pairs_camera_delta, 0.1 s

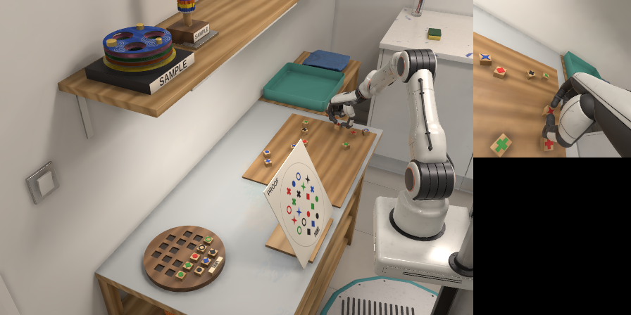R 457 -145 2106, 2 79 61, -65 -45 61, 9, tips 24 43 155, 25 85 157, 9 63 97, -14 58 87, -30 57 78. Base. Camera 1971, -2 -80 -60

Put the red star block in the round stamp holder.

position x=+0 y=-2 z=+0 rotation rx=-0.1 ry=+0.0 rz=+0.0 grip=-9 thumb thumb_x=+0 thumb_y=+3 thumb_z=-1 index index_x=+0 index_y=-3 index_z=-1 middle middle_x=+0 middle_y=+0 middle_z=+0 ring ring_x=+0 ring_y=+0 ring_z=+0 little little_x=+0 little_y=+0 little_z=+0 | base forward=+0 left=+0 turn_left=+0.0
